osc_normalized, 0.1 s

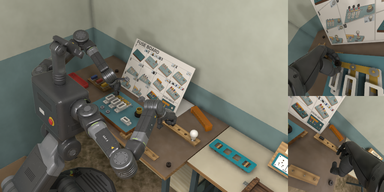R 359 -416 172, 0 0 -100, 100 0 0, 15, tips 18 25 107, 17 68 108, 6 43 74, -10 40 66, -21 39 60. L 427 71 74, 0 0 -100, -77 -64 0, 21, tips 15 -27 124, 24 -63 126, 6 -62 126, -10 -40 66, -21 -39 60. Base. Camera -507 -1193 1272, 53 58 -62, 74 -67 1

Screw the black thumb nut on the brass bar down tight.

[0.000, 0.000, 0.000, 0.000, 0.000, 0.000, 0.67, 0.000, 0.000, 0.000, 0.000, 0.000, 0.000, 0.000, 0.000, 0.000, 0.000, 0.000, 0.000, 0.000, 0.000, 0.000, 0.003, 0.003, -0.002, 0.002, -0.002, -0.245, 0.95, 0.006, -0.063, -0.019, 0.001, 0.030, -0.011, 0.000, 0.032, -0.012, 0.000, 0.002, -0.016, -0.005, -0.008, -0.013, 0.000, 0.000, 0.000]
